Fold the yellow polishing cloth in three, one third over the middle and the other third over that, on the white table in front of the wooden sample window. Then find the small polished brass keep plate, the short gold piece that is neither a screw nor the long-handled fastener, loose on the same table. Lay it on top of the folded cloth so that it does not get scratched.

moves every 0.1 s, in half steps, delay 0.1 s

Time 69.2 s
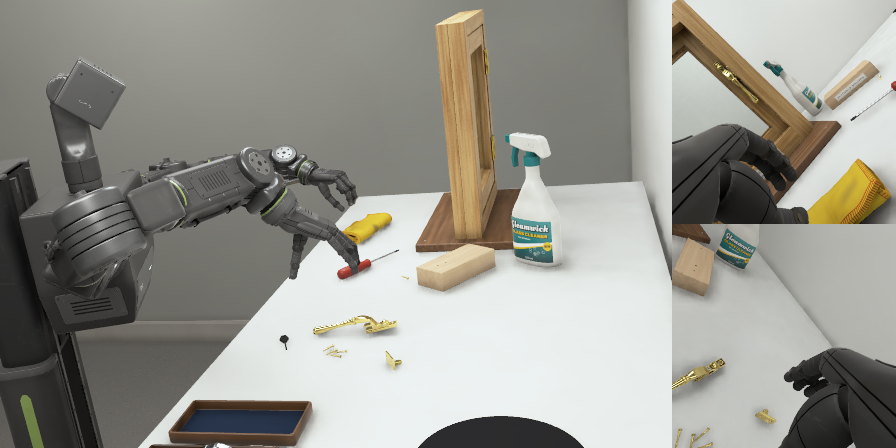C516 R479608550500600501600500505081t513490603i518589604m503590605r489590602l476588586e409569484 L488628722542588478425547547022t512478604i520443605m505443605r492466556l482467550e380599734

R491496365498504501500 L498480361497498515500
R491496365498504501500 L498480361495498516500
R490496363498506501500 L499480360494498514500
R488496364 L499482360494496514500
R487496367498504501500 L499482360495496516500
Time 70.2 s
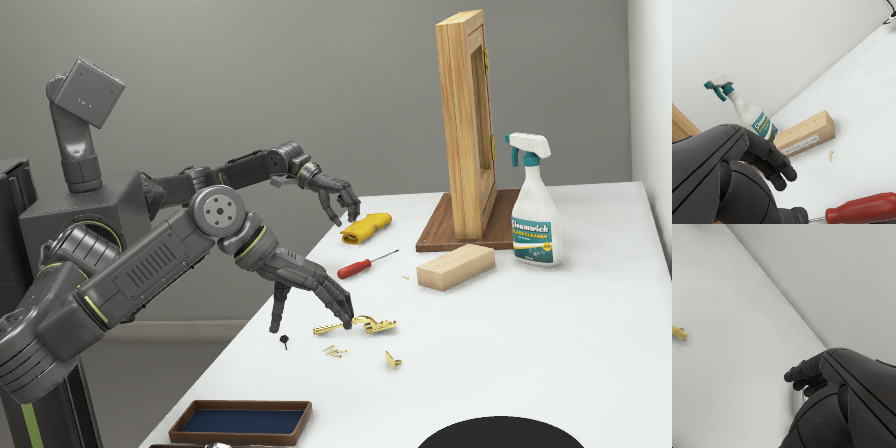C516 R475607497500600500600500500081t513490603i518589604m503590605r489590602l476588586e387596476 L488621663521594475414530541022t512478604i520443605m505443605r492466556l482467550e404609726

R496498471500502500500 L505494362494494514500
L505498362495492512500t500501500
L507500361494488510500
L508504363494486510500i500499500m500499500e594502413
L509506362493486508500e589476415
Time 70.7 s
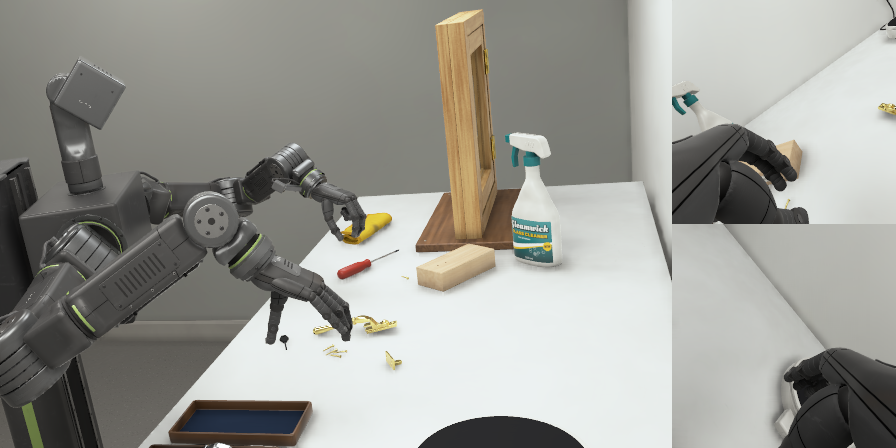C516 R475607492500600500600500499081t513490603i518589604m503590605r489590602l476588586e386596476 L489621633513595473409523534023t512478604i520443605m505443605r492466556l482467550e426615710

L510510364493486508500e583460416
L513514365493486508500e577456410
L514516366493486508500t500501500e572456399
L516516366493486508500e565454392
L514516366493486508500i500499500m500499500e556464383
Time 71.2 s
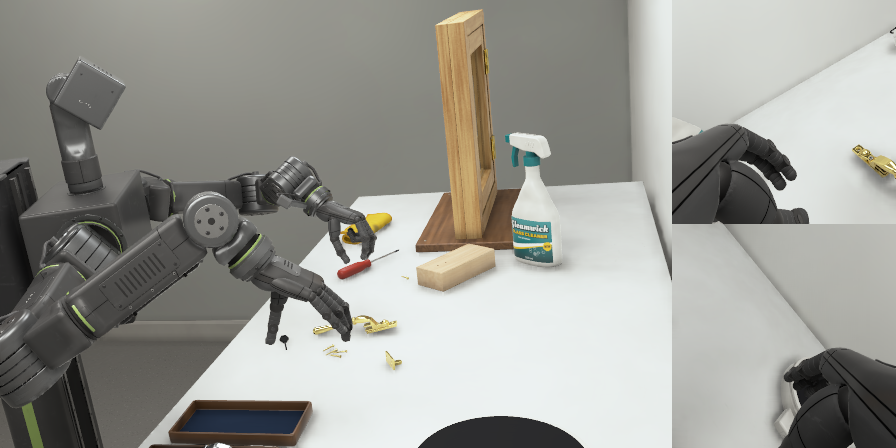C516 R475607492500600500600500499081t513490603i518589604m503590605r489590602l476588586e386596476 L492624604510595469404517524024t512479604i520442605m505442605r492466556l482467550e443606690

L514516366493486508500e549454378
L514516366493484508500t501501500e539448376
L516516366495484507500e528458368
L516516366495484507500t500501500m500499500e516478361
L515516368493486508500e506476355
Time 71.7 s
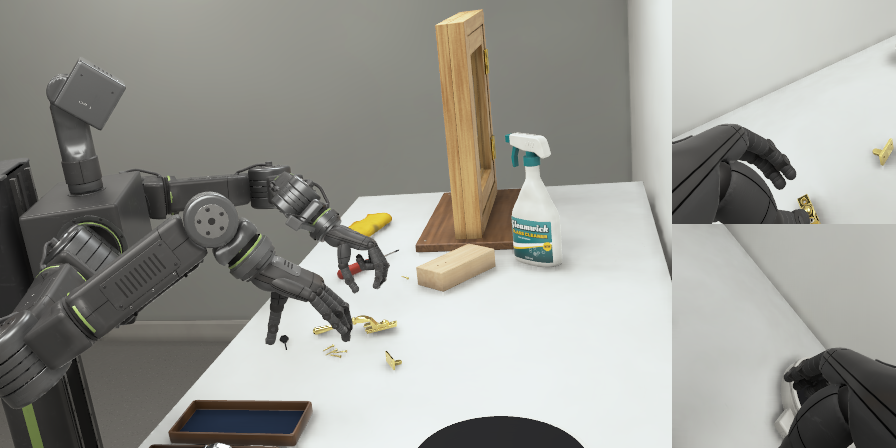C516 R475607492500600500600500499081t513490603i518589604m503590605r489590602l476588586e386596476 L496627577507594467402512513026t513480604i520441605m506441605r492466556l482467550e450598668

L514514371493486508500t500501500i500499500e493482357
L512512385492488506500e485490368
L510512402494488505500e477502383
L509508427496492505500
L506506452497494504500
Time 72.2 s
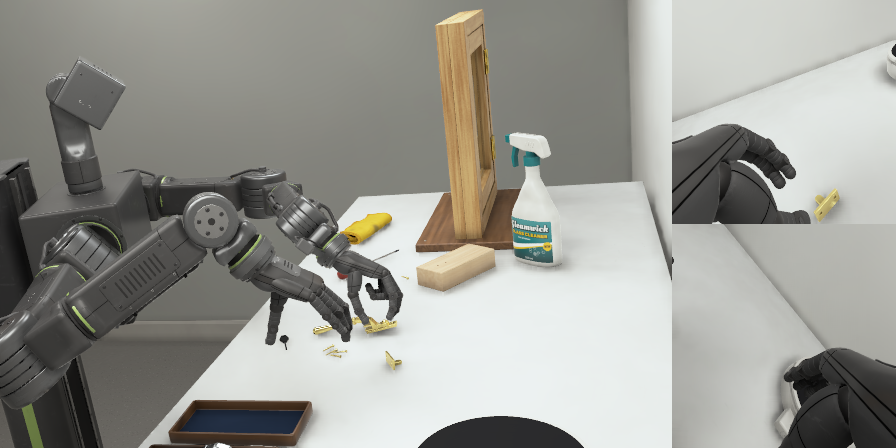C516 R475607492500600500600500499081t513490603i518589604m503590605r489590602l476588586e386596476 L499631549505593464400506503028t513481604i520440605m506440605r492466556l482467550e448595636

L502502474496496502500
hold
L499500498
hold
hold
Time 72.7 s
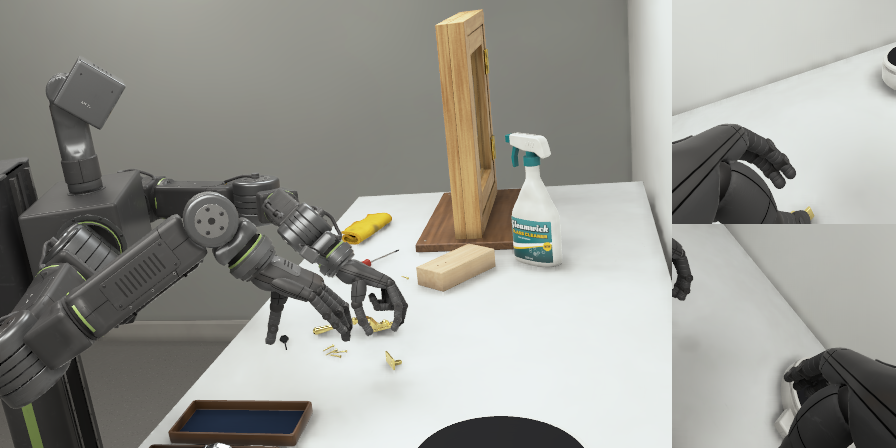C516 R475607492500600500600500499081t513490603i518589604m503590605r489590602l476588586e386596476 L500631543505593463400505500028t513481604i520440605m506440605r492466556l482467550e447595631

hold
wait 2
R497496504 L499498507
R496494505
L499498507
hold
